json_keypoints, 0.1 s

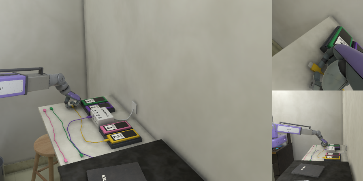R 614 374 -6, -14 -1 -99, 98 12 -14, 0, tips 18 35 104, 19 60 101, 7 32 71, -8 28 65, -17 31 57. Base. Camera 263 -1152 781, 42 82 -39, 89 -45 3
{"arm": {"points": [630.3, 374.9, 113.2, 603.7, 372.5, -4.2, 623.4, 374.8, -7.0], "thumb": [17.8, 34.7, 104.0], "index": [19.0, 59.5, 101.3], "middle": [6.9, 32.0, 70.8], "ring": [-7.8, 28.4, 64.9], "little": [-16.8, 30.7, 56.9]}, "base": [0.0, 0.0, 0.000]}

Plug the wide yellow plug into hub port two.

{"arm": {"points": [632.6, 374.7, 126.9, 604.8, 371.7, 9.8, 624.4, 374.0, 6.8], "thumb": [19.0, 47.6, 96.3], "index": [20.5, 49.5, 97.5], "middle": [6.9, 32.5, 70.0], "ring": [-8.0, 29.1, 62.8], "little": [-16.5, 31.0, 57.9]}, "base": [0.1, 0.0, 0.000]}
